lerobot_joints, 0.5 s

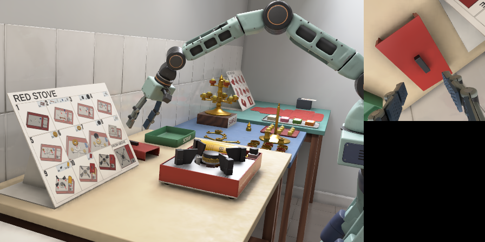R joints -3 55 11 67 -30 34 -126, 782 89 940, 47 -5 -88, 38 91 15, 66. Torso joints 384. Base. Camera 110 1331 1236, 37 -91 -19, -92 -39 8
{"j1.pos": -3.3, "j2.pos": 54.8, "j3.pos": 11.4, "j4.pos": 67.5, "j5.pos": -30.1, "j6.pos": 33.5, "j7.pos": -125.6, "grip.pos": 48, "t1.pos": 384.0, "forward.pos": 0.0, "left.pos": 0.0, "turn_left.pos": 0.0}

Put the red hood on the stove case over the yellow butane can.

{"j1.pos": -3.8, "j2.pos": 58.8, "j3.pos": 11.5, "j4.pos": 65.9, "j5.pos": -37.6, "j6.pos": 28.5, "j7.pos": -136.7, "grip.pos": 48, "t1.pos": 384.0, "forward.pos": 0.0, "left.pos": 0.1, "turn_left.pos": 0.0}
